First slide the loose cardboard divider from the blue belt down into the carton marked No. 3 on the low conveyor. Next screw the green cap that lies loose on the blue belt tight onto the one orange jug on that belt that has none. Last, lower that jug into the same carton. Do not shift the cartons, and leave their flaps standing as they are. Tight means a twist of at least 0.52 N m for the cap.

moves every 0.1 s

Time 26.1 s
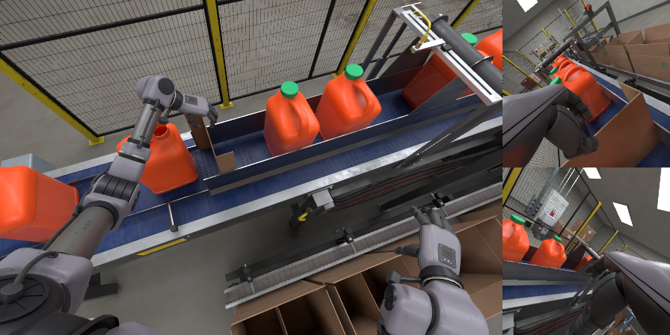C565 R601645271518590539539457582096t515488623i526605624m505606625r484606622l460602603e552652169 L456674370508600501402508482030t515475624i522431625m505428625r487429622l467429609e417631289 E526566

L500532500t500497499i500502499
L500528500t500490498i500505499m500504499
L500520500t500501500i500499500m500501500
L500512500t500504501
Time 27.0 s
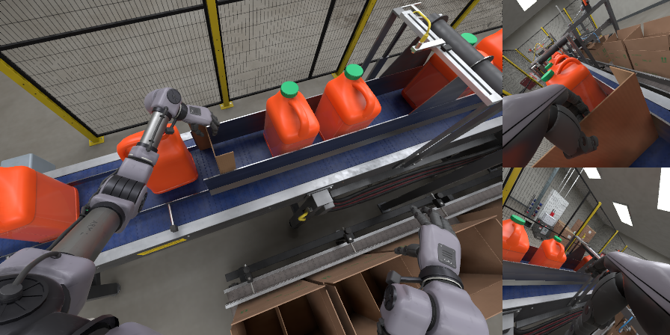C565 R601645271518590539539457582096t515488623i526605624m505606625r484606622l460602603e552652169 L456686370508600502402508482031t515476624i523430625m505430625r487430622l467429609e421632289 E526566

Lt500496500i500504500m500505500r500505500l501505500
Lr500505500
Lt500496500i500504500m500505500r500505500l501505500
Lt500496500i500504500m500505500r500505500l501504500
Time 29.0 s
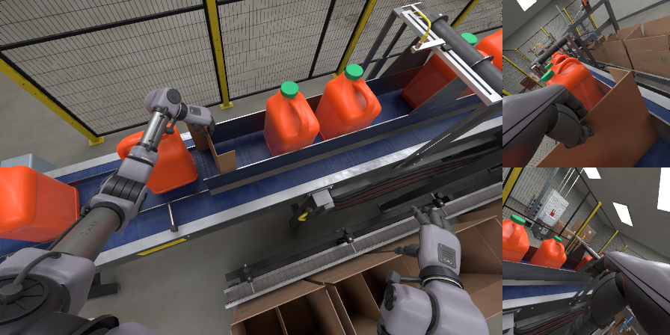C565 R601645271518590539539457582096t515488623i526605624m505606625r484606622l460602603e552652169 L456686370508600502402508482000t515459623i521446625m505449625r489452622l472451609e421632288 E526566

hold
L500496500
L500491500
L500484501
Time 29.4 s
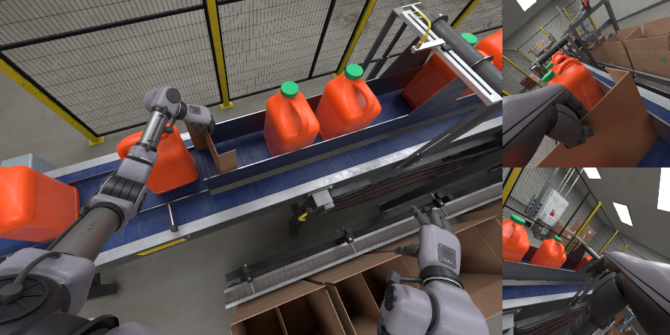C565 R601645271518590539539457582096t515488623i526605624m505606625r484606622l460602603e552652169 L456684370508600502402508482000t515459623i521446625m505449625r489453622l472451609e420632288 E526566

L500477501
L500470500
L500464500
L500458500
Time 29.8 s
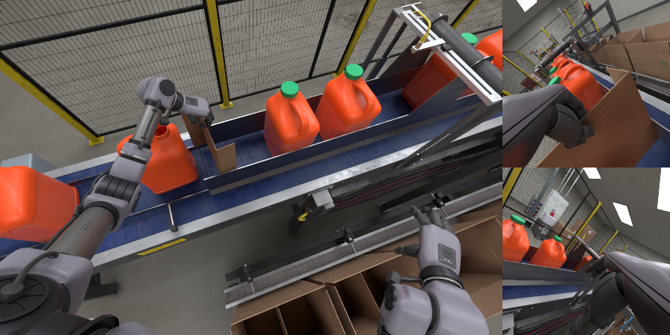C565 R601645271518590539539457582096t515488623i526605624m505606625r484606622l460602603e552652169 L456672370508600502402508481000t515459623i521446625m505449625r489453622l472451609e417631289 E526566

L500456500
L500456501
L500455501
L500455500
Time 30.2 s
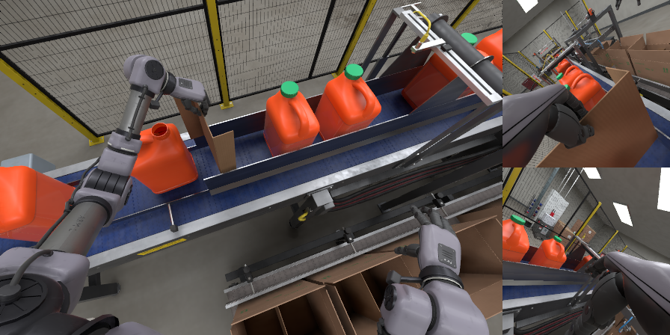C565 R601645271518590539539457582096t515488623i526605624m505606625r484606622l460602603e552652169 L456652371508600502402508481000t515459623i521446625m505449625r489453622l472451609e413627292 E526566

L500455500
L500458500
L500462500
L499467500
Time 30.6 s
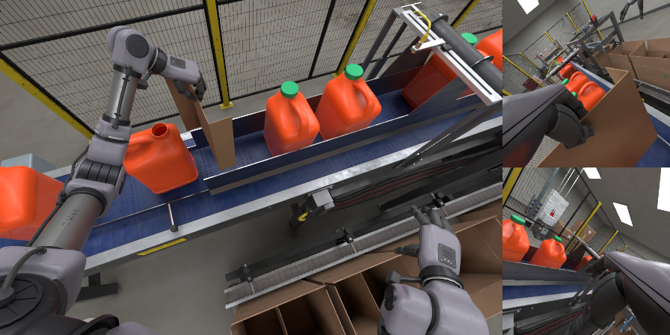C565 R601645271518590539539457582096t515488623i526605624m505606625r484606622l460602603e552652169 L456634370508600502402508481000t515459623i521446625m505449625r489453622l472451609e411621296 E526566

L500474500
L500482500
L500488501
L500494500
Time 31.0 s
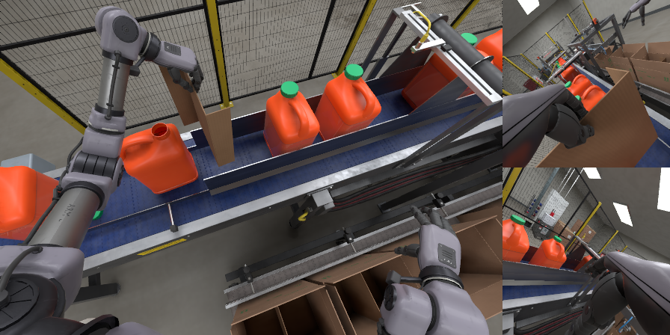C565 R601645271518590539539457582096t515488623i526605624m505606625r484606622l460602603e552652169 L456625370508600502402508481000t515459623i521446625m505450625r489453622l472451609e412617299 E526566

hold
L500500500
hold
hold
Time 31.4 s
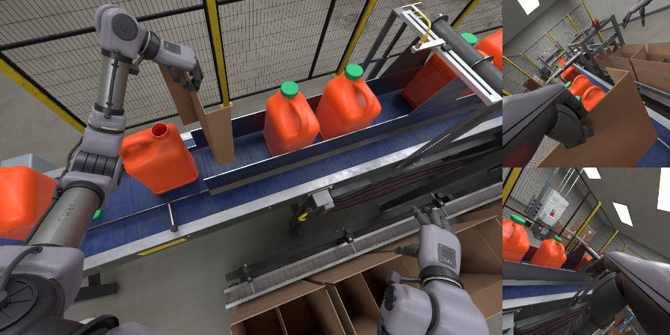C565 R601645271518590539539457582096t515488623i526605624m505606625r484606622l460602603e552652169 L456625370508600502402508482000t515459623i521446625m505450625r489453622l472451609e412617299 E526566

B499493498
B497482494
B494470489
B491459485
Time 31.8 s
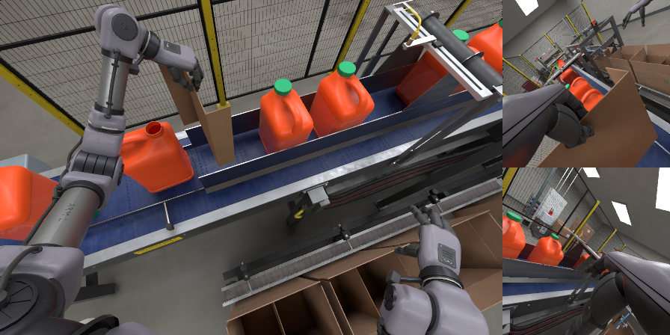C565 R601646271518590539539457582096t515488623i526605624m505606625r484606622l460602603e552652169 L456625371508600502402508482000t515459623i521446625m505450625r489453622l472451609e412617299 E526566

B489450483
B488443481
B487438478
B487437477
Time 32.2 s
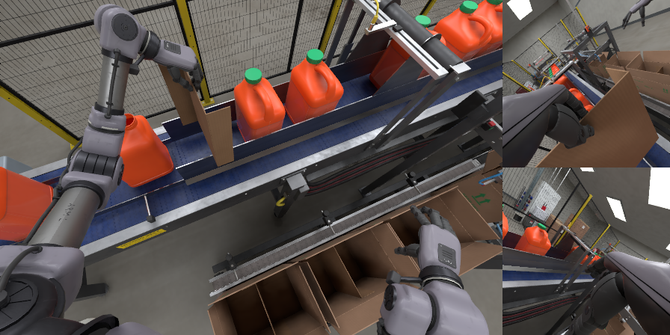C565 R601645271518590539539457582096t515488623i526605624m505606625r484606622l460602603e552652169 L456625371508600502402508482000t515459623i521446625m505450625r489453622l472451609e412617299 E526566

B487439479
B488442480
B490449482
B492459485
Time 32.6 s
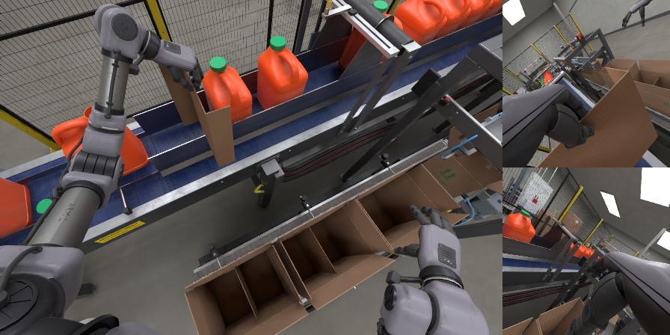C566 R601645271518590539539457582096t515488623i526605624m505606625r484606622l460602603e552652169 L456625370508600501402508482000t515459623i521446625m505450625r489453622l472451609e412617299 E526566

B493468489
B495479493
Lt505465481i498522489 B498491496
B503496497
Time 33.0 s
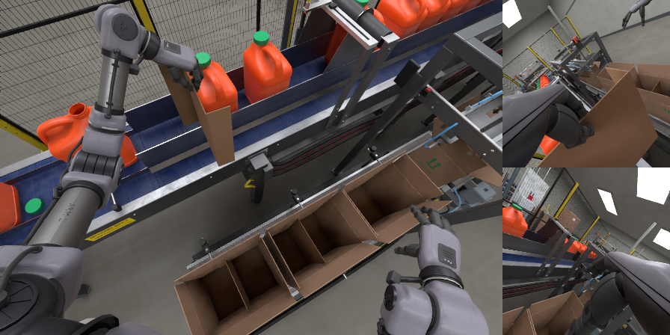C566 R601645271518590539539457582096t515488623i526605624m505606625r484606622l460602603e552652169 L456625370508600502402508482000t516459623i521446625m505450625r489453622l472451609e412617299 E526566

B508493494
B513484488
B519476483
B524470478
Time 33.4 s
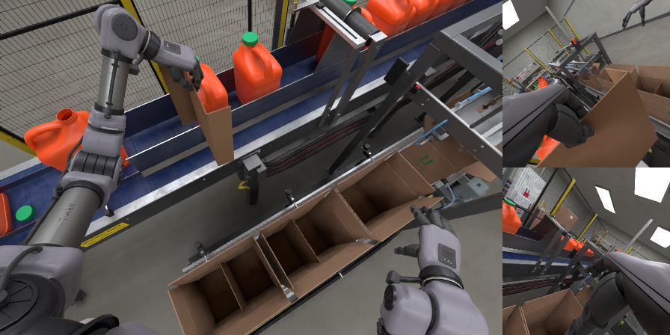C566 R601646271518590539539457582096t515488623i526605624m505606625r484606622l460602603e552652169 L456625370508600502402508482000t516459623i521446625m505450625r489453622l472451609e412617299 E526566

B528465474
B531459471
B535454467
B538451465
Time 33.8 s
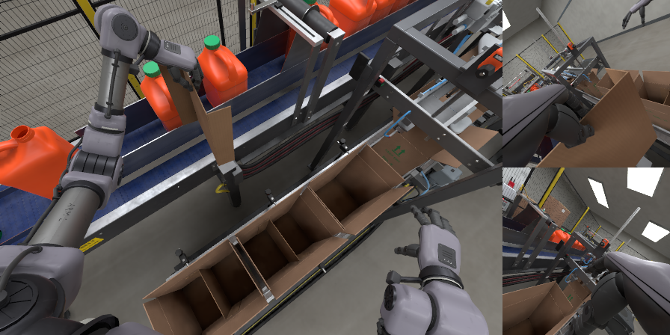C565 R601645271518590539539457582096t515488623i526605624m505606625r484606622l460602603e552652169 L456625370508600501402508482000t516459623i521446625m505450625r489453622l472451609e412617299 E526566

B540448463
B541447461
B542445459
B542446461
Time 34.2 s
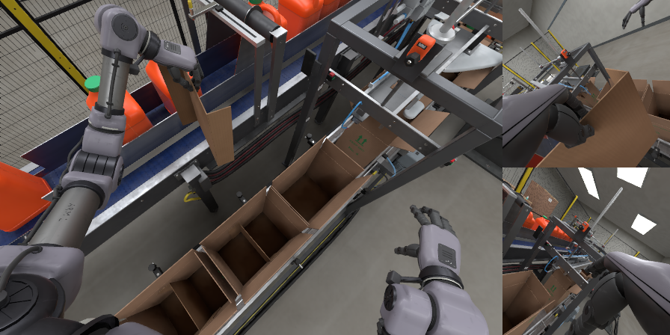C565 R601645271518590539539457582096t515488623i526605624m505606625r484606622l460602603e552652169 L456625370508600501402508482000t516459623i521446625m505450625r489453622l472451609e412617299 E526566

B541446462
B540448462
B538451464
B536454466
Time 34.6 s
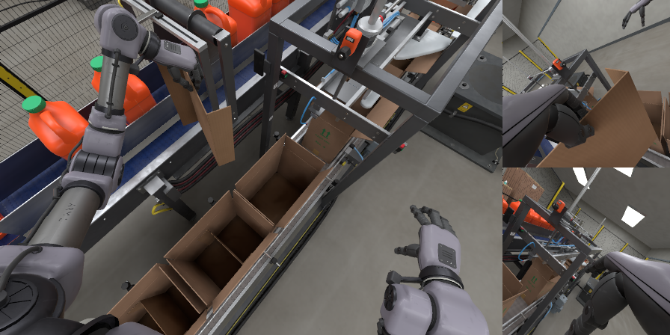C565 R601646271518590539539457582096t515488623i526605624m505606625r484606622l460602603e552652169 L456625370508600501402508482000t516459623i521446625m505450625r489453621l472451609e412617299 E526566

B532459470
B528465474
B523471479
B519476483
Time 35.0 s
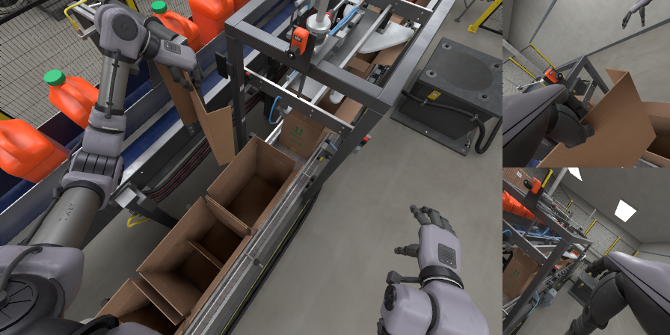C565 R601645271518590539539457582096t515488623i526605624m505606625r484606622l460602603e552652169 L456625370508600501402508482000t516459623i521446625m505450625r489453621l472451609e412617299 E526566

B514483487
B508490492
hold
hold
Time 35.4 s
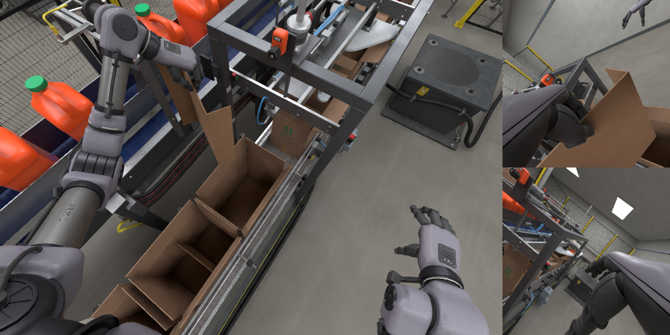C565 R601645271518590539539457582096t515488623i526605624m505606625r484606622l460602603e552652169 L456625370508600502402508482000t516459623i521446625m505450625r489453621l472451609e412617299 E526566

hold
hold
hold
L502502498500498500500
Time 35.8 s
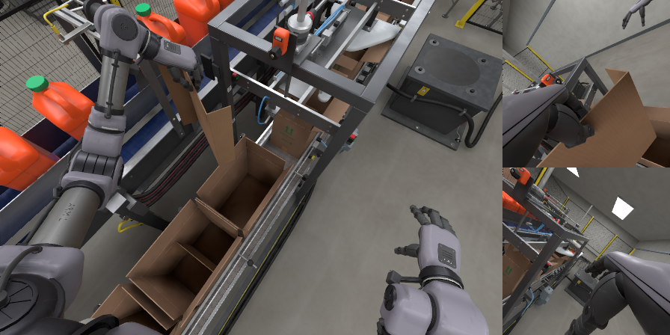C565 R601645271518590539539457582096t515488623i526605624m505606625r484606622l460602603e552652169 L456625370508600502402508482000t516459623i521446625m505450625r489453621l472451609e412617299 E526566

L505504496500496500500
L509507494500494500500
L513510491500491499500
L517514488500487499500
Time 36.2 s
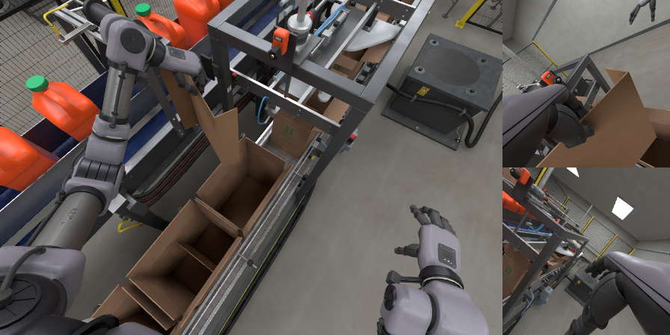C565 R601645271518590539539457582096t515488623i526605624m505606625r484606622l460602603e552652169 L460628368508600502404508472000t516459623i521446625m505450625r489453621l472451609e411622296 E526566

L520518485500485499500
L522519484500484499500
L523520483500483500500t505466481i498523488m500511494
L524520483501482500500
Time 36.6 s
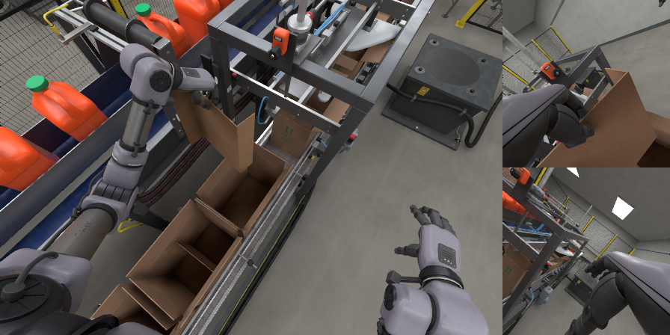C565 R601646271518590539539457582096t515488623i526605624m505606625r484606622l460602603e552652169 L469636361508600504414509450000t516459623i521446625m505450625r489453621l472451609e418634286 E526566

L524520483501482499500
L524520483500482499500
L523520483500483500500
L522521483500483500500
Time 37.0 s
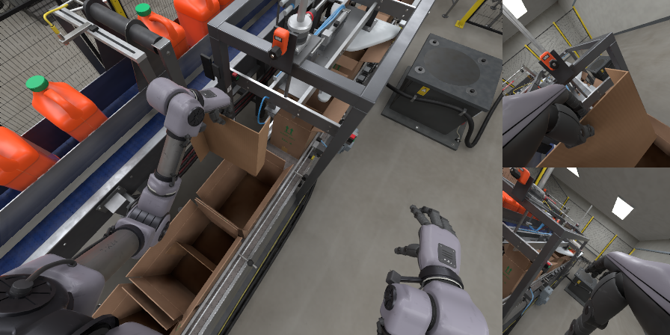C565 R601645271518590539539457582096t515488623i526605624m505606625r484606622l460602603e552652170 L479645354508599507431511428000t516459623i521446625m505450625r489453621l472451609e436645272 E526566

L521521484500484500500
L518522487500487500500
L514522490500490500500
L510520494500493500500
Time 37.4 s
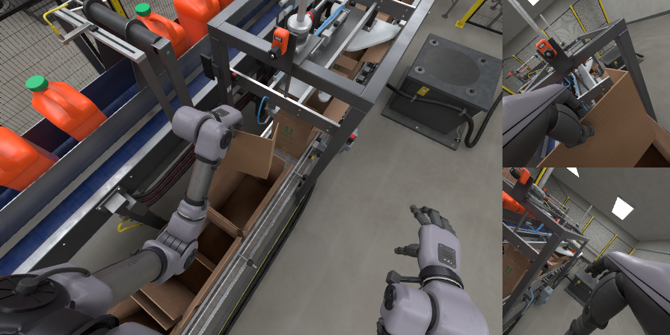C565 R601645271518590539539457582096t515488623i526605624m505606625r484606622l460602603e552652170 L487654348508599509447511416000t516459623i521446625m505450625r489453621l472451609e453650257 E526566

L507517496500496500500
L503512498
L501508499
hold
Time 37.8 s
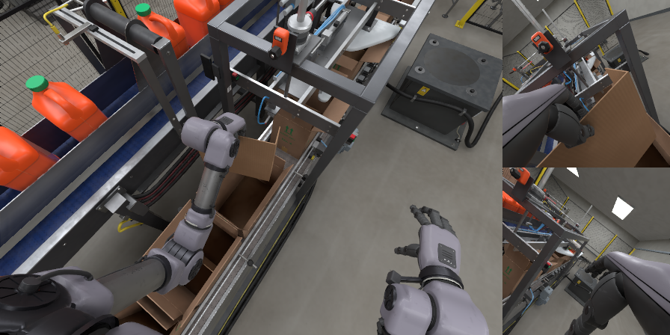C565 R601645271518590539539457582096t515488623i526605624m505606625r484606622l460602603e552652169 L489660347507599509450511414000t516459623i521446625m505450625r489453621l472451609e456650253 E526566

hold
hold
R500501500 L500501501
R500505500e500505500 L500505500e501505500
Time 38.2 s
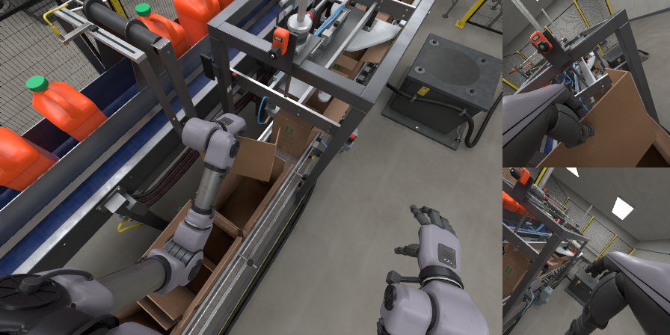C565 R601646271518590539539457582096t515488623i526605624m505606625r484606622l460602603e552652169 L489660347507599509450511414000t516459623i521446625m505450625r489453621l472451609e456650253 E526566

R500510500e500511500 L500510500e501511500
R500515500e501516500 L500515500e501516500
R500520500e500519500 L500520500e500519500
R500524500e498521499 L499524500e500521498
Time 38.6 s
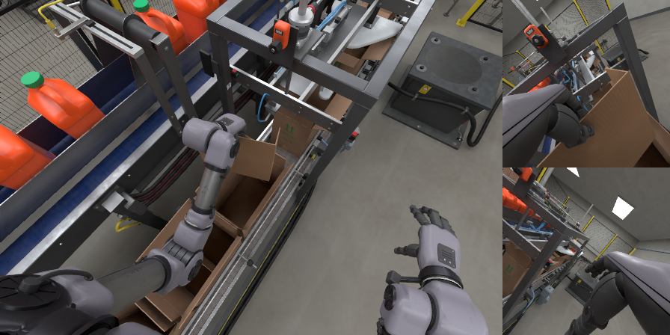C565 R601646271518590539539457582096t515488623i526605624m505606625r484606622l460602603e552652169 L489661347507599509450511414000t516459623i521446625m505450625r489453621l472451609e456650253 E526566

R500525500e498521498 L499525500e499521498
R500524500e498520499 L500523500e500521499
R500521500e499520500 L500521500e501520499
R500519500e500520500 L500518500t504466481e501520500
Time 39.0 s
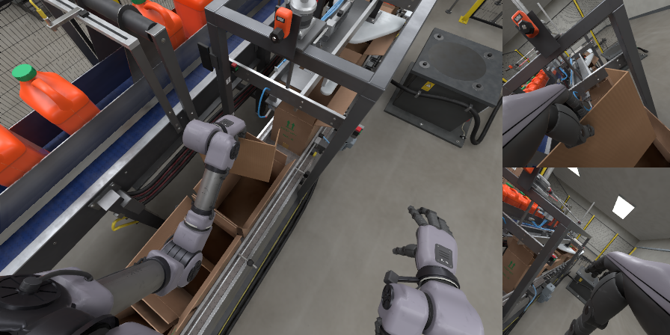C565 R601647271518590539539457582096t515488623i526605624m505606625r484606622l460602603e551652169 L489662347507599509450511414000t516459623i521446625m505450625r489453621l472451609e455651252 E526566

R500519500e500521500 L500519500e501520500
R500520500e500520500 L500520501e501520500
R500520500e500521500 L500520500e501520500
R500521500e500521500 L500520500e501520500
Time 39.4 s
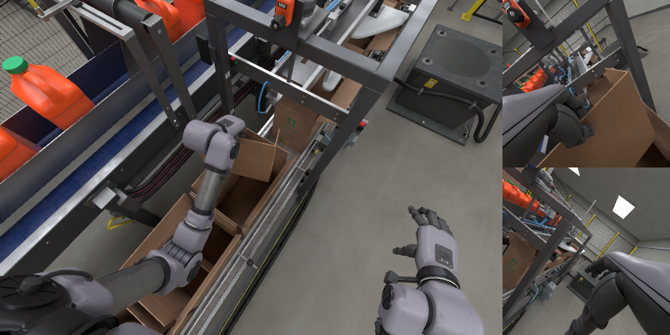C565 R601647271518590539539457582096t515488623i526605624m505606625r484606622l460602603e551652169 L489662347507599509450511414000t516459623i521446625m505450625r489453621l472451609e455651252 E526566

R500519500e501520501 L500519500e502520500
R500520500e500521501 L500520500e501521500
R500519500e500521501 L500519500e501520500
R500520500e500520500 L500519501e501520500
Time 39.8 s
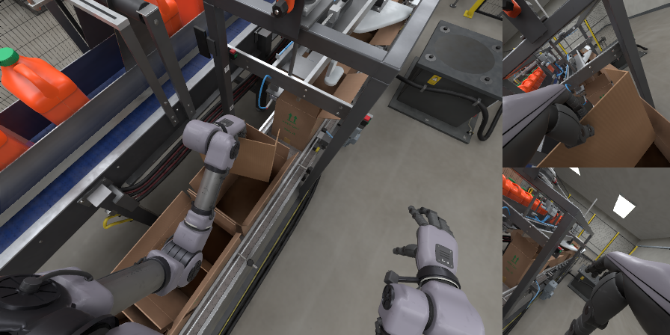C565 R601647271518590539539457582096t515488623i526605624m505606625r484606622l460602603e551652169 L489662347507599509450511414000t516459623i521446625m505450625r489453621l472451609e455651252 E526566

R500521500e500520500 L500521500e501520500
R500520500e500520500 L500520500e501520500
R500521500e500521500 L500521500e501521500
R500521500e500521500 L500520500e501521500
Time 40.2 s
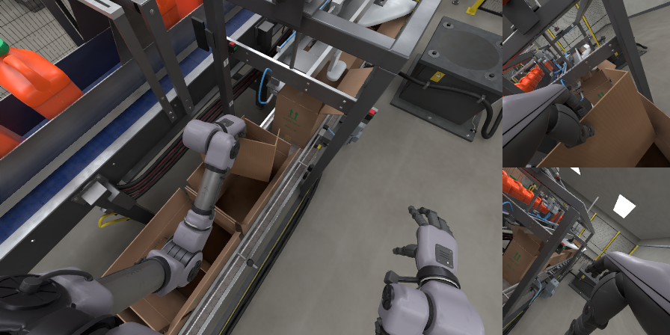C565 R601647271518590539539457582096t515488623i526605624m505606625r484606622l460602603e551652169 L489662347507599509450511414000t516459623i521446625m505450625r489453621l472451609e455651252 E526566

R500520500e500521501 L500520500e501521500
R500518500e502521502 L500518500e502520501
R500513500e503519503 L500513500e502518502
R500507501e503512502 L500507500e502511501
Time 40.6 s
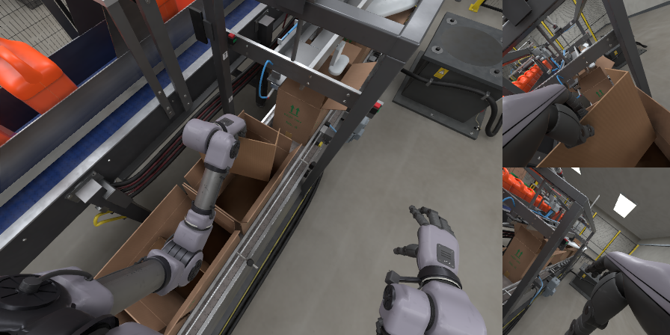C565 R601646271518590539539457582096t515488623i526605624m505606625r484606622l460602603e552652169 L489661347507599509450511414000t516459623i521446625m505450625r489453621l472451609e456650253 E526566

hold
hold
hold
hold
